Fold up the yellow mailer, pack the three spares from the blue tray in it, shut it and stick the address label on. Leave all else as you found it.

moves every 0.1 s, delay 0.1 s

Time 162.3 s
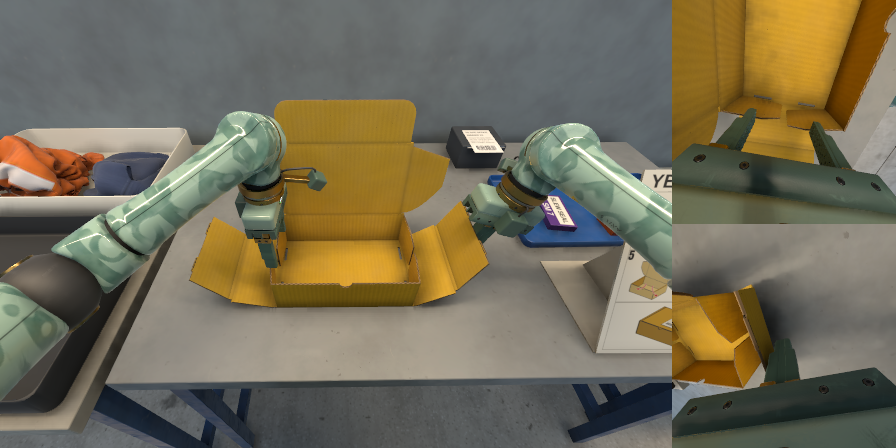C545 R557612345464593499593536500000e609572282 L471608345501600501495501400076e418574299 E500546

R480493501500500518538
R483494501500500518500 L499508501
R483498501500500518513
R479499501500500515500
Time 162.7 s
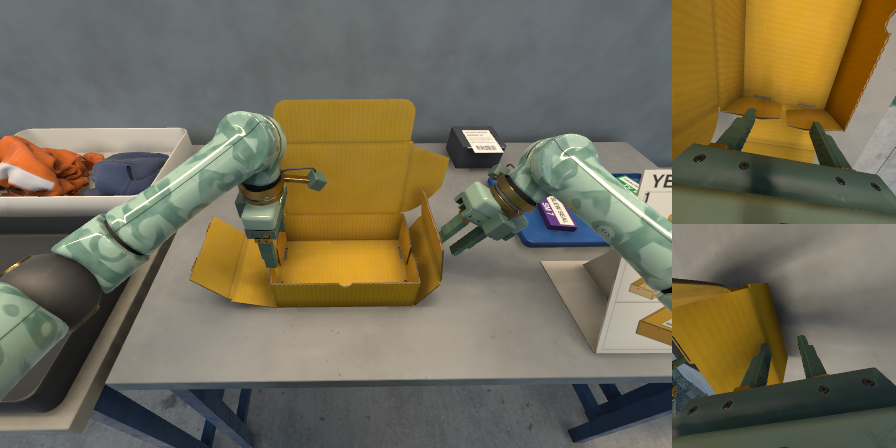C545 R549610345445583499583555500038e608576281 L471608345501600501495501400076e418574299 E500546

R475498501500500511506
R470496501500500504500
R470496501500500497505e485503510
R472498502501500491500
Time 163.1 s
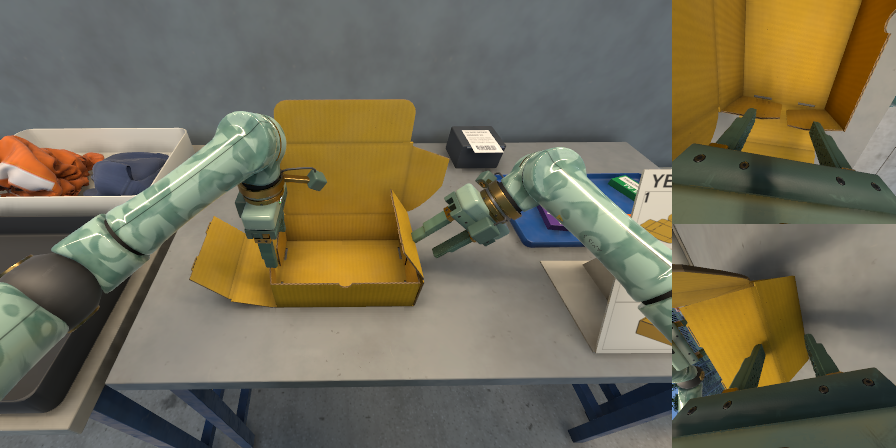C545 R537609345433574500574567500060e603580282 L471608345500600501495501400075e418574299 E500546

R476503502503500486500
R485505503504501486500
R493506503503501488500
R497506503503501489500
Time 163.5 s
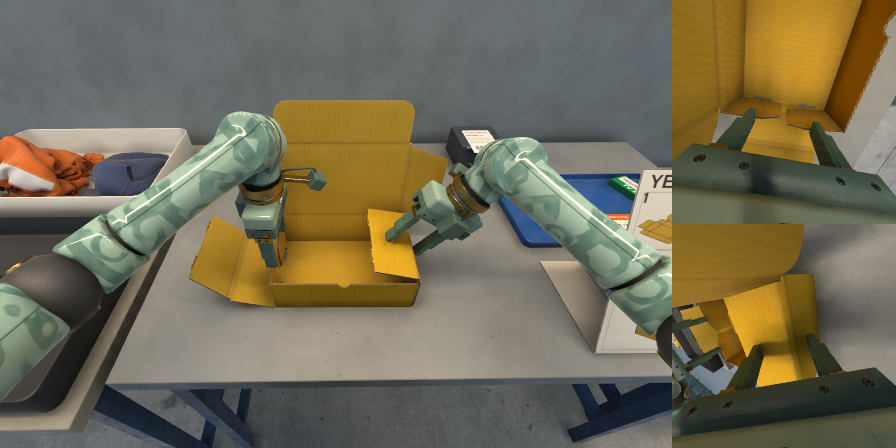C545 R530609346445583502583555502061e599579286 L471609345501600501495501400075e419574299 E500546

R498506503503501489500
R498509504504501486500
R499513505506501483494
R500515506508502482500
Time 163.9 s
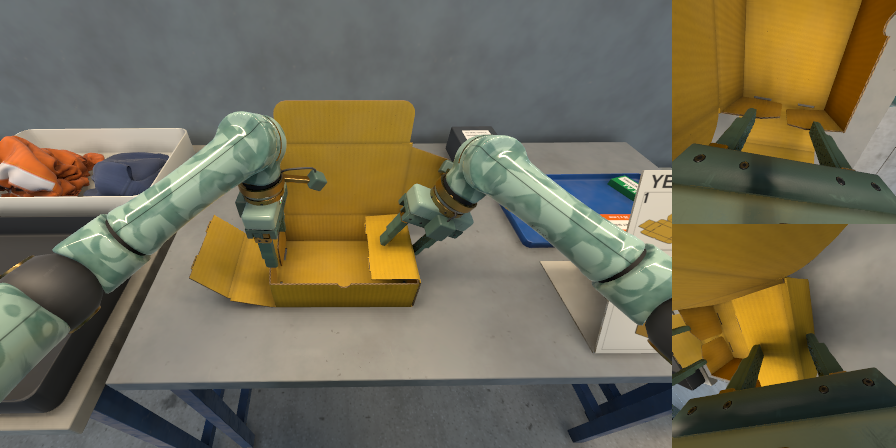C545 R529612347463592508593537504058e595576290 L471609345501600501495501400075e418574299 E500546

R501517507509503482497
R501515507508503486500
R501512505507502490496
R502510505506502492500
